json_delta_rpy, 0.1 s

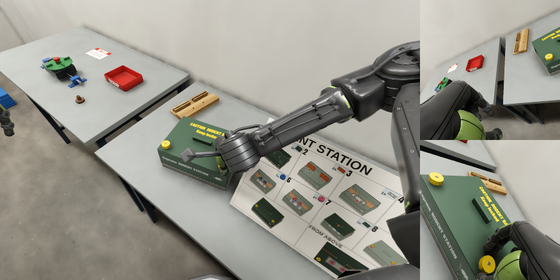R 429 -117 120, 1 0 -100, 99 -14 1, 35, tips 15 22 124, 24 71 125, 6 72 125, -10 40 65, -21 39 58. L 433 332 333, 0 0 -100, -94 34 0, 11, tips 15 -29 124, 15 -65 126, 6 -44 74, -10 -40 66, -21 -39 59. Base. Camera 99 -13 627, 64 -13 -76, -20 -98 0

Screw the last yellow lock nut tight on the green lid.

{"right": {"position": {"x": -0.4, "y": -1.1, "z": -1.3}, "rotation": {"roll": -0.1, "pitch": 0.1, "yaw": 7.6}, "little": {"little_x": -0.3, "little_y": -0.1, "little_z": 1.1}}, "left": {"position": {"x": -0.2, "y": -0.4, "z": 0.2}}}
